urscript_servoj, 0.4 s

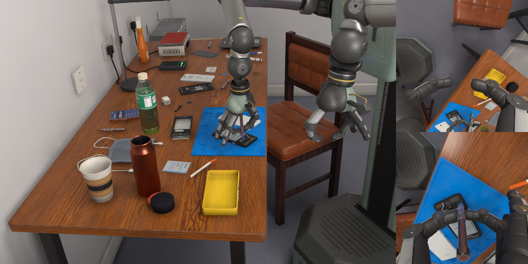R joints 102 23 -111 103 -72 7 165, 503 -96 61, 0 -1 -100, 100 6 0, 5, tips 0 -13 129, 23 81 144, 0 10 130, -23 81 144. L joints 137 55 -123 125 -77 14 -25, 473 287 217, 18 1 -98, 98 -2 18, 26, tips 0 23 129, 23 -102 129, 0 -21 131, -23 -102 129. Torso joints 630. Base. Camera 1066 996 770, -30 -81 -49, -92 39 -8
servoj([1.7832, 0.4077, -1.9332, 1.7930, -1.2633, 0.1294, 2.8854]) # right
rq_move(245) # right
set_thumb([0.000, -0.013, 0.129]) # right
set_index([0.023, 0.081, 0.144]) # right
set_middle([0.000, 0.010, 0.130]) # right
set_ring([-0.023, 0.081, 0.144]) # right
servoj([2.3893, 0.9631, -2.1509, 2.1858, -1.3433, 0.2519, -0.4416]) # left
rq_move(202) # left
set_thumb([0.000, 0.023, 0.129]) # left
set_index([0.023, -0.102, 0.129]) # left
set_middle([0.000, -0.021, 0.131]) # left
set_ring([-0.023, -0.102, 0.129]) # left
set_torso([0.630])
set_base([0.000, 0.000, 0.0000])

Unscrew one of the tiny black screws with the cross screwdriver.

servoj([1.8039, 0.3931, -1.9670, 1.7965, -1.2327, 0.1398, 2.4685]) # right
rq_move(255) # right
set_thumb([0.000, 0.007, 0.115]) # right
set_index([0.023, 0.082, 0.144]) # right
set_middle([0.000, -0.023, 0.095]) # right
set_ring([-0.023, 0.082, 0.144]) # right
servoj([2.3885, 0.9624, -2.1512, 2.1842, -1.3428, 0.2521, -0.4426]) # left
rq_move(201) # left
set_thumb([0.000, 0.024, 0.129]) # left
set_base([0.000, 0.000, 0.0001])
